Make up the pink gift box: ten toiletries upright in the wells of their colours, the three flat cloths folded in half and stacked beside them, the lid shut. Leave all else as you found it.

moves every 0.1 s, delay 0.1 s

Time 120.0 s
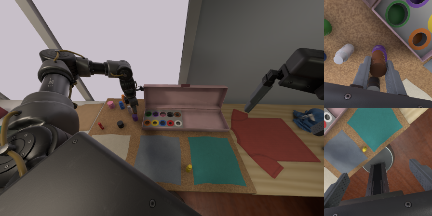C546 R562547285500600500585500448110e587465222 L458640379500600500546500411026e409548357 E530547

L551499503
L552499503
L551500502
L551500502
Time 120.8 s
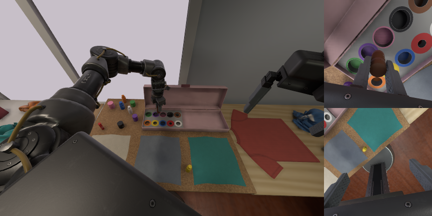C546 R562548285500600500585500448110e587465222 L500641380500600500546500411026e448549364 E530547

L550499503
L549500502
L545501502
L539503502
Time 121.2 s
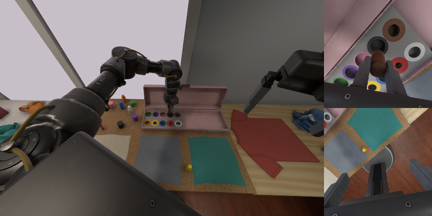C546 R562548285500600500585500448110e587465222 L520641381500600499546499411026e469550361 E530547

L527510501
L515517501
L506518501
L501513501
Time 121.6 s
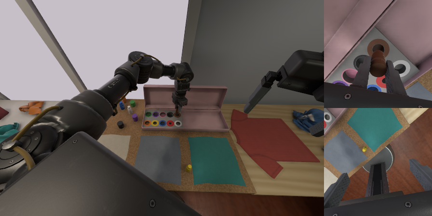C546 R562548285500600500585500448110e587465222 L530646381500600500546500411026e478555358 E530547

L499507500
hold
hold
hold
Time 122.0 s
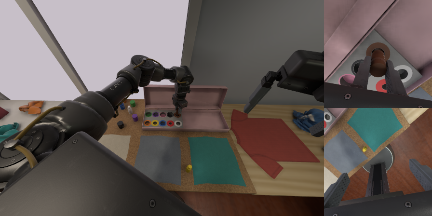C546 R562548285500600500585500448110e587465222 L530648381500600500546500411026e478556358 E530547

hold
L500500500
L500501500
L500503500500500501500
L500505500
L500506500
